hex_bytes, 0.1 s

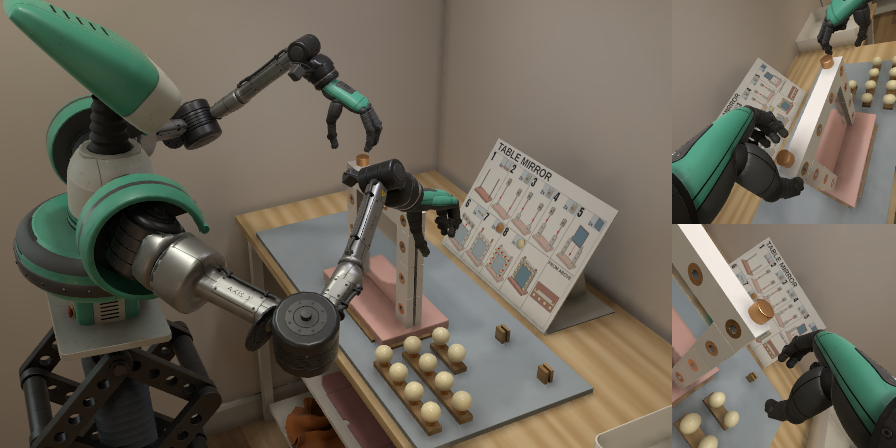R 171 741 1251, 24 97 1, 67 -17 72, 53, tips 15 13 125, 24 81 126, 6 80 126, -10 40 66, -22 39 60. L 18 666 1530, 0 100 -9, -95 3 30, 58, tips 15 -10 124, 21 -83 125, 4 -83 125, -13 -84 122, -27 -86 109. Base. Camera 1026, -1 49 87, 100 2 0

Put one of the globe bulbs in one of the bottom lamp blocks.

80B7DE93D8637E27CF80D8008178008008008008007EA8008008008008008008008A876783982A830682649800800800800800800800800800800800800800800800800800800
